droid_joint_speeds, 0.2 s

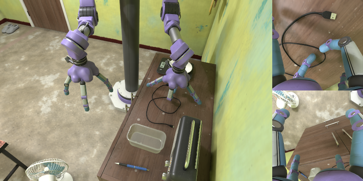R joints 49 0 55 48 -131 -42, 736 -258 92, 0 0 -100, 0 100 0, 195, tips 0 -110 179, 109 0 179, 0 109 179, -109 0 179. L joints 50 -7 42 33 -113 10, 741 179 20, -1 0 -100, -85 53 1, 22, tips 0 20 163, 144 0 160, 0 -21 163, -144 0 159. Camera 1344 -76 720, -68 6 -73, 9 100 0

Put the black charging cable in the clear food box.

[0.00, 0.00, 0.00, 0.00, 0.00, 0.00, 0.00, 0.000, 0.000, 0.000, 0.000, 0.000, 0.000, 0.000, 0.000, 0.000, 0.000, 0.000, 0.000, 0.09, 0.05, -0.16, -0.01, 0.10, -0.77, 0.89, 0.000, 0.000, 0.000, 0.000, 0.000, 0.000, 0.000, 0.000, 0.000, 0.000, 0.000, 0.000]
